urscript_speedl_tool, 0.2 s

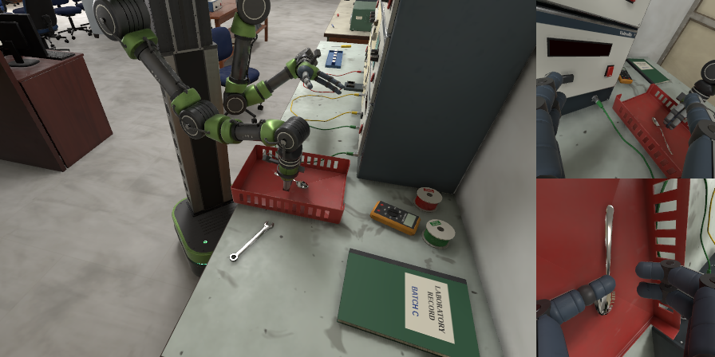R 83 617 773, 17 73 67, 27 -68 68, 20, tips 0 -19 129, 12 18 131, -12 18 131. L 203 421 1015, 46 18 -87, -82 -28 -49, 126, tips 0 75 145, 12 -74 147, -12 -74 147. Camera 664, 0 64 77, 100 0 0

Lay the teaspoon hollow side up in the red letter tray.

speedl(in_tool([0.067, -0.009, -0.023, 1.29, -0.52, -0.30]), a=5) # right
rq_move(216) # right
set_thumb([0.000, 0.000, 0.000]) # right
set_index([0.000, 0.000, 0.000]) # right
set_middle([0.000, 0.000, 0.000]) # right
speedl(in_tool([0.000, 0.000, 0.000, 0.00, 0.00, 0.00]), a=5) # left
rq_move(0) # left
set_thumb([0.000, 0.000, 0.000]) # left
set_index([0.000, 0.000, 0.000]) # left
set_middle([0.000, 0.000, 0.000]) # left
